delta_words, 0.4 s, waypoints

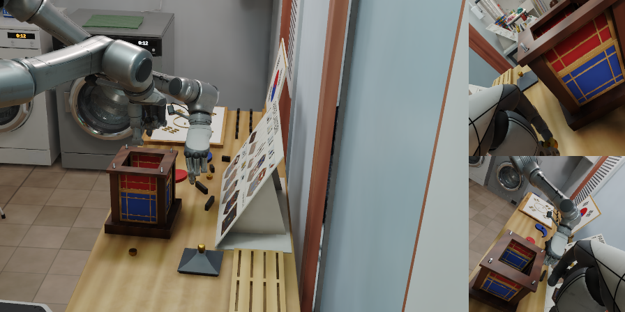R -178 540 1265, 0 100 0, 26 0 97, 26, tips 15 21 122, 17 80 123, 7 47 80, -11 43 71. L -83 766 1535, 0 100 0, -2 0 100, 2, tips 17 -38 133, 17 -65 134, 7 -48 76, -11 -44 67. Base. Camera 842, 2 41 91, 100 -4 0

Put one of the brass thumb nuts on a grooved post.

R right 0 open 1t500500500i500500500m500500500r500500500 L left 8 up 100 near 9 ccw 16 close 2t504463481i507536481m500500496r500499496 B500500500
